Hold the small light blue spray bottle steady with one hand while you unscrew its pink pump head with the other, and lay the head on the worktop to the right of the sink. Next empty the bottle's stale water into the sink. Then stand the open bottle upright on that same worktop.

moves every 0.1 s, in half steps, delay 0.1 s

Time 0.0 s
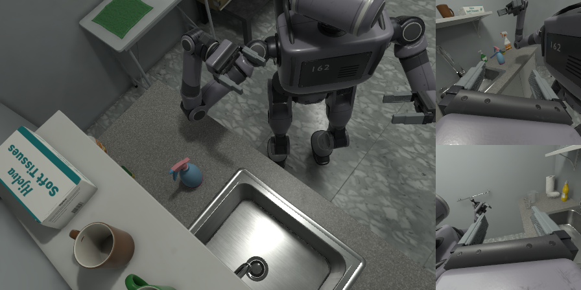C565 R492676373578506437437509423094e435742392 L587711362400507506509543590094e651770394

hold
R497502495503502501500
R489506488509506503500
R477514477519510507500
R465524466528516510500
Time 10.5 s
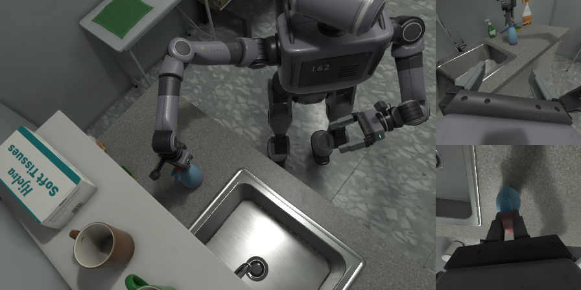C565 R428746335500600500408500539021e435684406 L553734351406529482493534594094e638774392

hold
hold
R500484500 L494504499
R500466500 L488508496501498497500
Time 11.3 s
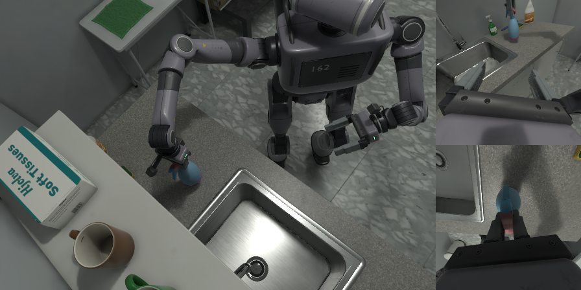C565 R429736335500600500409500542021e437681406 L549736350407531480491533594094e636774391

R565480504501576490500 L464522490503492493500
R573498504502588484500e508482512 L462526487503490493500
R573508504502592482500e506486513 L458528487504490492500
R571510505505594482500e511482512 L458528487503490491500
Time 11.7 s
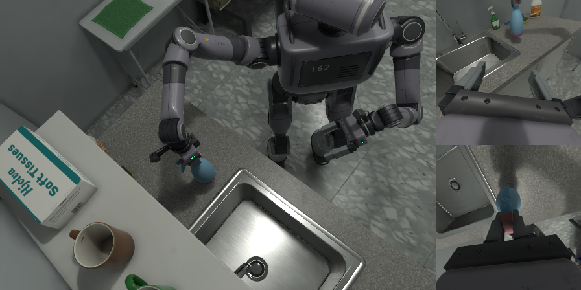C565 R442733335508600498446506584021e440676408 L541741348410536475486531594094e632774390

R571510505509596482500 L458528487503490491500
R570508504511594481500 L459528486504490492500
R567510503514594478500e507488507 L458530487504490492500
R565510504516594477500e500496507 L459528489504490492500
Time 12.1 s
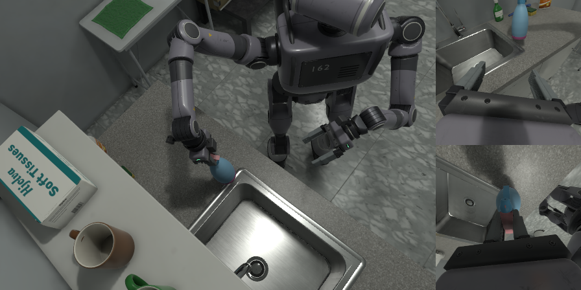C565 R457735336520598494511504599021e443672410 L532747345415542470482529594094e625773389

R565508504520592477500e496502505 L459526489503490493500
R568508505523592477500e507494503 L462526490503492493500
R573508504526590475500 L466524489503492493500
R573508504528588474500 L470520491503492493500
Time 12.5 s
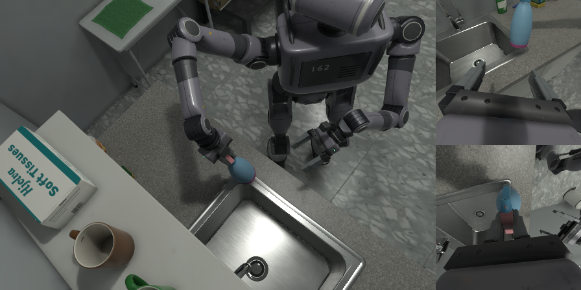C565 R471737337532594491569483571021e443671412 L523753343419548466477528593094e618773388

R570508504526580475500 L476516492501494494500
R565508504525570476500 L479514495502496496500e476500504
R553506503520552479500 L485512496502496496500
R538504503516536484500e523482494 L488508496
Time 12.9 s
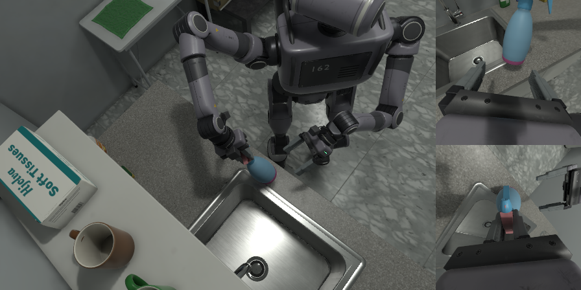C565 R484739338542590488589462526021e449666411 L519756341422551463475528593094e613772387

R522502500509520492500e521486495 L492504498
R507500500e511494498
hold
hold
